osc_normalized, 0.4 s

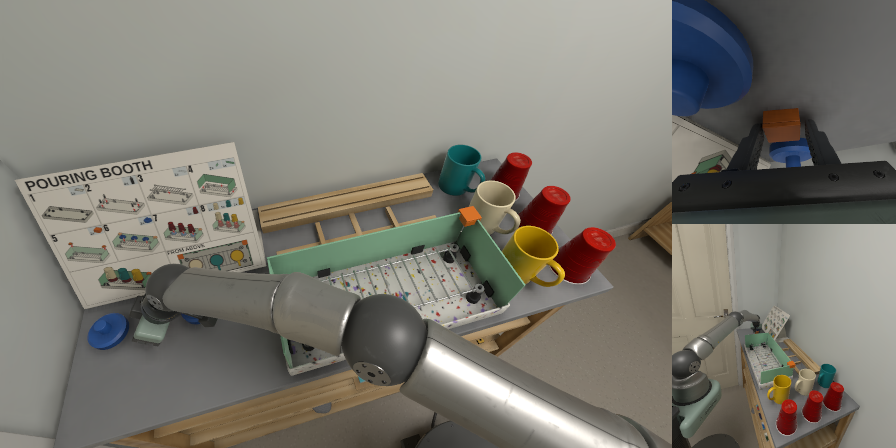R 874 4 21, 53 18 -83, -31 95 0, 47. Base. Camera 412 101 682, 22 -58 -78, -94 -35 -1

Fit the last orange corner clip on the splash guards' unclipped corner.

[0.000, 0.000, 0.000, 0.000, 0.000, 0.000, 0.38, 0.000, 0.000, 0.000]
